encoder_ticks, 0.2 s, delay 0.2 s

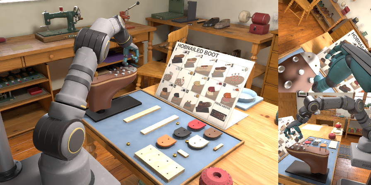R joints -24 38 23 61 -39 56 44, 554 328 216, -1 -2 -100, 99 16 -2, 34, tips 13 8 94, 13 72 97, 5 36 62. Torso joints 502. Base. Camera -140 -553 609, 58 69 -43, 76 -64 -1
1774,2485,2311,2738,1603,2680,2545,34,13,8,94,13,72,97,5,36,62,502,0,0,2048

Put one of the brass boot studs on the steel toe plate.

2030,2294,2460,3047,1792,2494,2213,17,14,18,90,14,60,92,5,36,62,502,0,0,2048
